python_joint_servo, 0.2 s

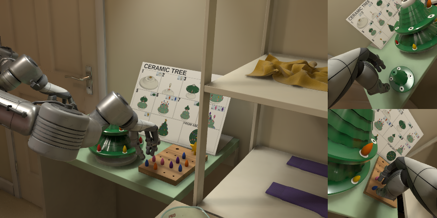R joints 50 65 -72 110 27 -52 61, 675 -295 68, 12 -13 -98, 96 26 8, 19, tips 16 33 134, 25 68 136, 7 68 135, -11 44 71. L joints 57 39 -77 134 25 -101 99, 515 46 109, 1 0 -100, -100 0 -1, 44, tips 14 -21 134, 25 -81 135, 7 -81 135, -11 -44 71. Torso joints 834. Base. Camera 86 -1229 655, 54 76 -36, 82 -57 2
right.servo_j([0.870, 1.143, -1.257, 1.927, 0.477, -0.904, 1.063])
right.gripper.move(0.019)
right.move_thumb(0.016, 0.033, 0.134)
right.move_index(0.025, 0.068, 0.136)
right.move_middle(0.007, 0.068, 0.135)
right.move_ring(-0.011, 0.044, 0.071)
left.servo_j([0.997, 0.680, -1.347, 2.337, 0.444, -1.758, 1.726])
left.gripper.move(0.044)
left.move_thumb(0.014, -0.021, 0.134)
left.move_index(0.025, -0.081, 0.135)
left.move_middle(0.007, -0.081, 0.135)
left.move_ring(-0.011, -0.044, 0.071)
torso.move(0.834)
base.move(0.000, 0.000, 0.000)

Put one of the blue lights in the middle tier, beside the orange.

right.servo_j([0.856, 1.137, -1.239, 1.926, 0.471, -0.912, 1.054])
right.move_index(0.026, 0.068, 0.136)
right.move_middle(0.007, 0.069, 0.135)
left.servo_j([0.996, 0.680, -1.348, 2.336, 0.442, -1.757, 1.726])
left.move_thumb(0.014, -0.020, 0.134)
